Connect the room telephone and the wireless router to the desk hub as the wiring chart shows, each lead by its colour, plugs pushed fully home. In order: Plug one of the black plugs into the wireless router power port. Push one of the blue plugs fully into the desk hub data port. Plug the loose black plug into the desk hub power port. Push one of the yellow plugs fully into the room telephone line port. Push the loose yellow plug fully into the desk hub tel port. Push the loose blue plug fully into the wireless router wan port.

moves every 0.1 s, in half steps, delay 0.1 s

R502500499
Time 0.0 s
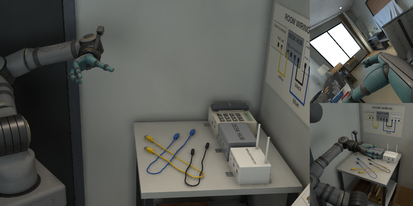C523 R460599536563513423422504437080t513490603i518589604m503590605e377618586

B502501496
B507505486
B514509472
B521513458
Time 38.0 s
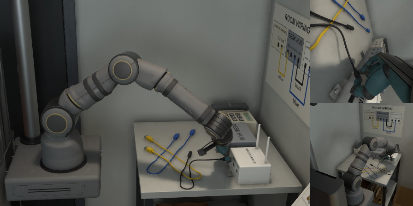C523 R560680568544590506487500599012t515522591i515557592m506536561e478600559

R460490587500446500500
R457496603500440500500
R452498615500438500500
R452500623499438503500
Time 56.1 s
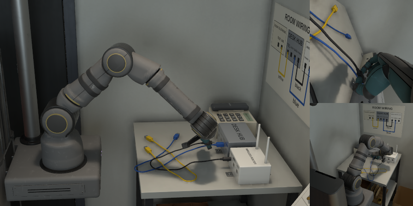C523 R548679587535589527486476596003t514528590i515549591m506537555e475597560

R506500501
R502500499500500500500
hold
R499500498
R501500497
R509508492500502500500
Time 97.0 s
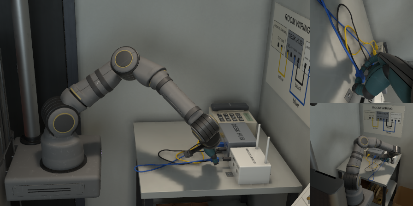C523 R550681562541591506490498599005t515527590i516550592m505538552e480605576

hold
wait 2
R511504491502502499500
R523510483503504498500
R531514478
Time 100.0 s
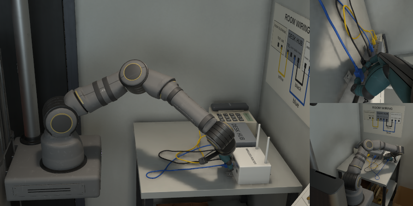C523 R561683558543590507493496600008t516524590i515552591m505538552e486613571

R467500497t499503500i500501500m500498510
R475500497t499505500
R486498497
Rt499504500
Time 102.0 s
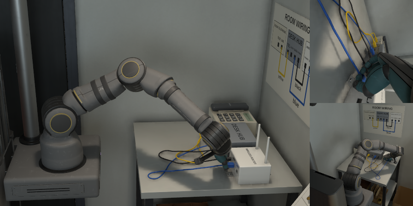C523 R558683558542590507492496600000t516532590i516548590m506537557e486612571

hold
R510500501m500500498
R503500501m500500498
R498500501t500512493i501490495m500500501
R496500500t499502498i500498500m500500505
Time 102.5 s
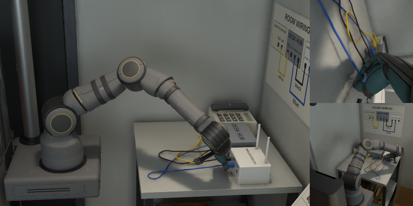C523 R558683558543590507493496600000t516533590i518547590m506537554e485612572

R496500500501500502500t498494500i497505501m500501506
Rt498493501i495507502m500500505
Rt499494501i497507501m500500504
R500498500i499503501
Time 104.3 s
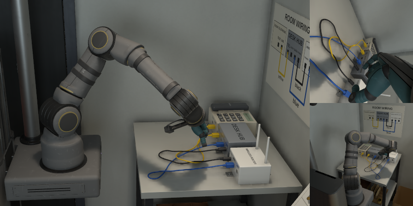C523 R538661562543590494515499599029t513511591i513568592m506537562e456586579

R474484512499508503500
hold
R500498500
hold
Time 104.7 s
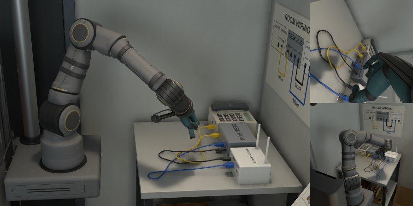C523 R533658564542591492520500598029t513511591i513568592m506537562e450583578

hold
hold
hold
hold
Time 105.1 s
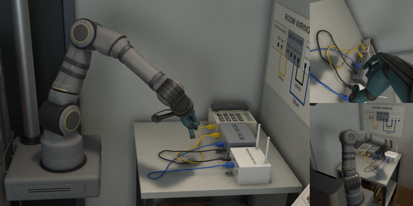C523 R533658564541591492520500598029t513511591i513568592m506537562e450583578

hold
hold
hold
hold
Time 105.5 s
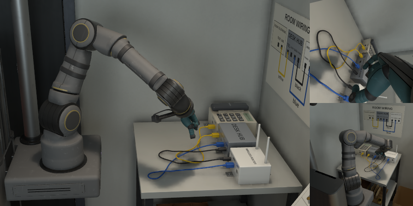C523 R533658564541591492520500598029t513511591i513568592m506537562e450583578

hold
hold
hold
hold
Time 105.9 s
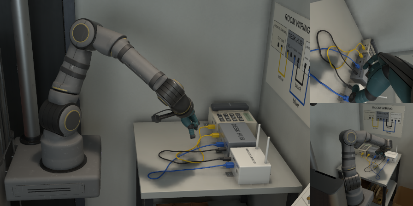C523 R533658564541591492520500598029t513511591i513568592m506537562e450583578

done
